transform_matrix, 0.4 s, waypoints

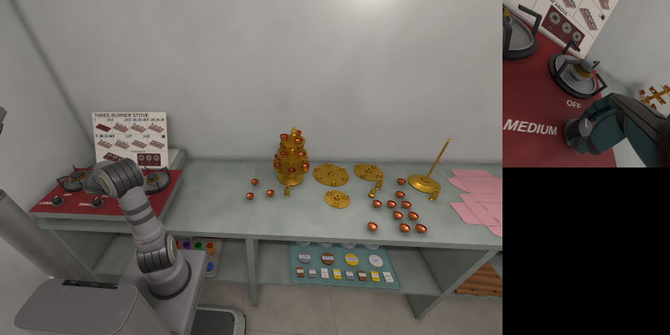R 346 246 965, 0 2 -100, 85 -52 -1, 29, tips 12 17 105, 18 58 105, 4 59 105. Base. Camera -297 -354 1678, 78 10 -61, 9 -99 -4
matrix: 0.522 0.853 -0.004 0.346 0.853 -0.522 0.016 0.246 0.011 -0.012 -1.000 0.965; gripper: 0.029; thumb: 0.012 0.017 0.105; index: 0.018 0.058 0.105; middle: 0.004 0.059 0.105
base: 0.000 0.000 0.000

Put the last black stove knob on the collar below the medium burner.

matrix: 0.575 0.818 0.000 0.346 0.818 -0.575 0.017 0.246 0.014 -0.010 -1.000 0.965; gripper: 0.014; thumb: 0.014 0.036 0.100; index: 0.017 0.047 0.102; middle: 0.004 0.053 0.103
